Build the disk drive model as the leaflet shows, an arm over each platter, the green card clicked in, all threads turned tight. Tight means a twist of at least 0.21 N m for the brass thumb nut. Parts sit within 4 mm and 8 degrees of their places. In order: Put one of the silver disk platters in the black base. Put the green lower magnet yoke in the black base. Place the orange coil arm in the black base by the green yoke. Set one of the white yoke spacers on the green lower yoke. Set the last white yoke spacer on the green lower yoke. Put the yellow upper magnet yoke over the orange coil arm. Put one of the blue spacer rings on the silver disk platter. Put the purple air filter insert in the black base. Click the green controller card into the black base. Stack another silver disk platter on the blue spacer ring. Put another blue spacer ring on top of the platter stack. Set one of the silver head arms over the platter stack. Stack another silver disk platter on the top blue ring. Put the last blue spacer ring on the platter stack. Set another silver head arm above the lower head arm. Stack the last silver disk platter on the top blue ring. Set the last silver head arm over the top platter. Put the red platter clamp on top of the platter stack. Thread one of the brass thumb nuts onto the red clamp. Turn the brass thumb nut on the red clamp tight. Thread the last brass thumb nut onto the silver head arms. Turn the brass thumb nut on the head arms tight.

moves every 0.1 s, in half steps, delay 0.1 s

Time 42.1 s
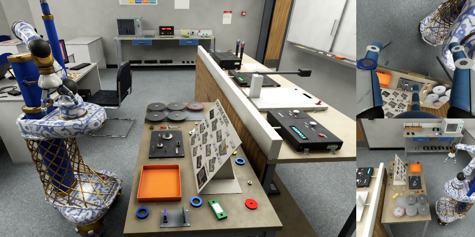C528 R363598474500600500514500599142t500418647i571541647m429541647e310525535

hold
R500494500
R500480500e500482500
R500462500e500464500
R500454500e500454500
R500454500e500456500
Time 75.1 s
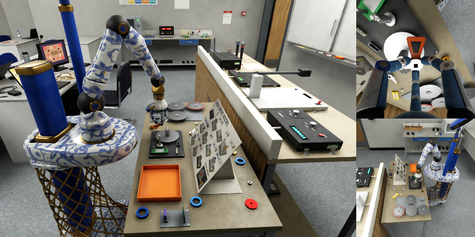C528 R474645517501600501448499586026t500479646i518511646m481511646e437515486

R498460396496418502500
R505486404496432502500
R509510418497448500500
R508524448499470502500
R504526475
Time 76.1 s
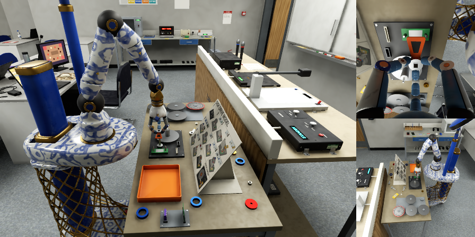C528 R475645494500600500411500546026t500479646i518511646m481511646e437513474

R503508500500498500500
R501508498
R500508500
R500508500
R500508500e505504509
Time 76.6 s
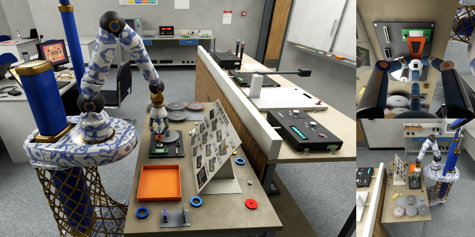C528 R476647494500600500411500545026t500479646i518511646m481511646e439514474

R500504500i487491493m513493494
hold
hold
R500508500
R500514500
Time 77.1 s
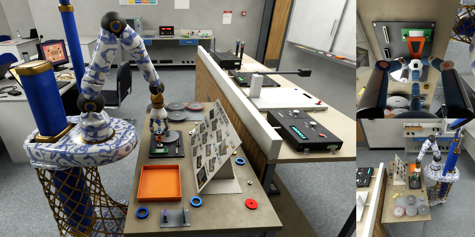C528 R476648494500600500411500545026t500479646i518511646m481511646e440515476

R500514500
R498512499
R498510499
R500510500
hold
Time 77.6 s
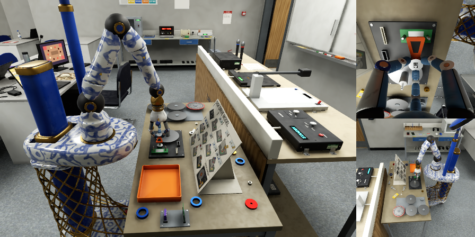C528 R476652494500600500411500545026t500479646i518511646m481511646e443516477

hold
hold
R500514500
R500532500
R500546500
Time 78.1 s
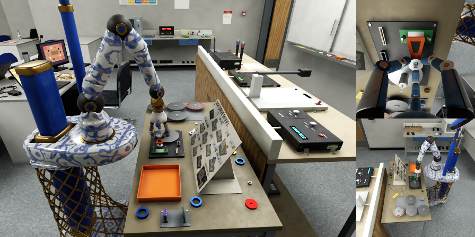C528 R476655494500600500411500545026t500479646i518511646m481511646e446518478

R500552500
R500544500
R500530500500500500500
R500514500
hold
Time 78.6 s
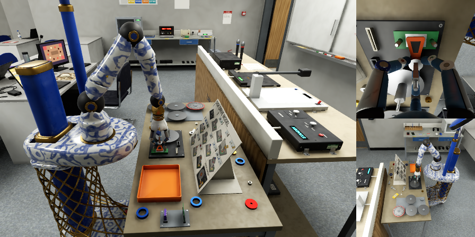C528 R476664494500600500411500545026t500479646i519510646m482511645e454524482

Rt500511496i486492493m511493495
hold
Rt500508497i489494496m508494497
R500502500t500503499i496498499m503498499
R500500500t500499500i501500500m500501500
Rt500499500i501500500m499501500
R500498500t500498500i502501500m498501500
R500494500t500498500m498501500
R500486500t500496499i503502499m496502500
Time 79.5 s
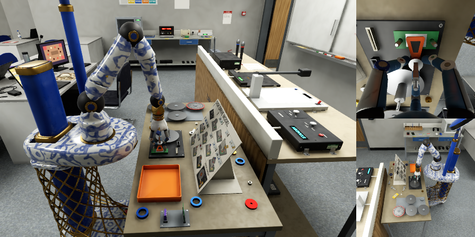C528 R476664494500600500411500545032t500476647i521512647m480512646e454523482

R500468500m497501500
R498450499t500497500i502502500
R500428500m499500501
R500418500i501501501
R500432500m499501501
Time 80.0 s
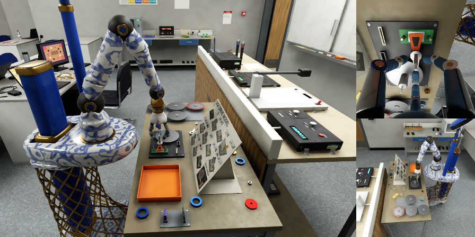C528 R476649494501600500411500545039t500473647i524514646m476513646e441515475

R498454499
R500480500
hold
R501500498
hold
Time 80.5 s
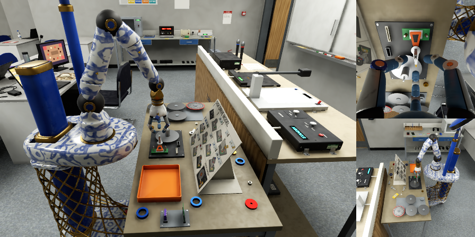C528 R476643494500600500411500545040t500472647i524514647m476514647e436513473

hold
B506498500
B515495500
R503500500 B525492500
B533490500
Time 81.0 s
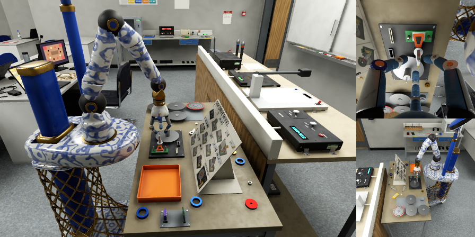C528 R481643491500600500411500545040t500472647i524514647m476514647e441513471

B538489500
B539489499
B537489499
B533490500
B524492500
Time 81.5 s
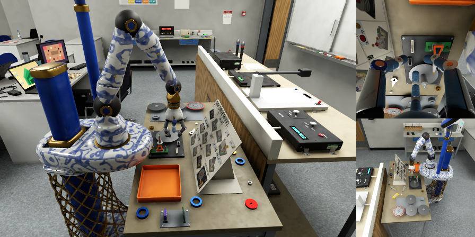C528 R499643483500600500411500545040t500472647i524514647m476514647e459513462

B514496500
hold
hold
hold
hold
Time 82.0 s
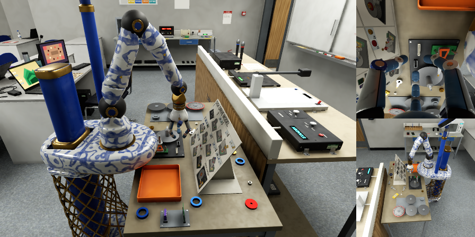C528 R502643482500600500411500545040t500472647i524514647m476514647e462513461

hold
hold
R508488493t500503500i497498500m502498500
R520474485t500505500i495497500m504497500
R537452473t500505500m504497500
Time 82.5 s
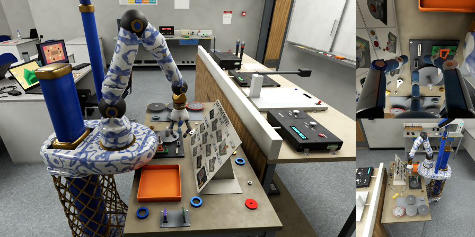C528 R505640480500600500411500545033t500476647i521512647m478512647e461512460

R553432463t500503499i496498498m504498498
R565416454t500507497i490494496m510495496
R567410451t500501500i499500500m501500500
R572408448498504499500t500499501i502501501
R576410446497506500500
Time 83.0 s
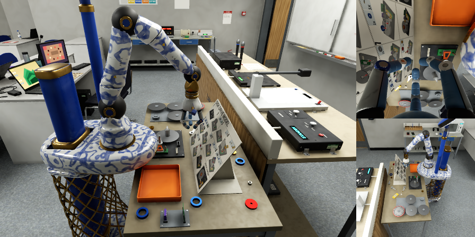C528 R522617468501600500412500547026t500479646i518510646m482511646e455510455

R579416446499508502500
R583422444500510500500
R589428440500512500500
R593438438500514500500
R598452435498514499500
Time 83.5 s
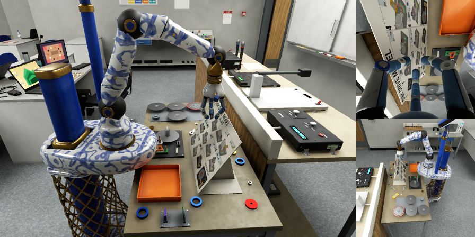C528 R542600455500600501416499554028t500478646i519511646m481511646e465513451

R602468433498512499500
R606490431498508499500
R607512430
R601538435498502499500
R591558440
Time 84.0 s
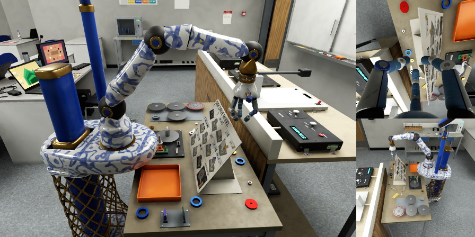C528 R571600436499600500420499560028t500478646i519511646m481511646e488528444

R574570452
R553572466
R529558482
R513540493
R504520498
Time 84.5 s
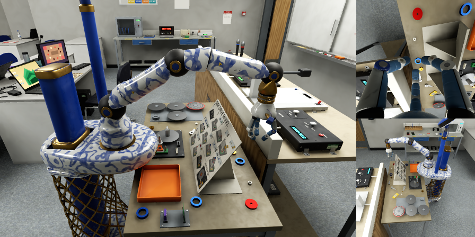C528 R581614430500600500420500560028t500478646i519511646m481511646e501543440

hold
hold
hold
R502514497
R504534495
R502562494500502500500e512516502
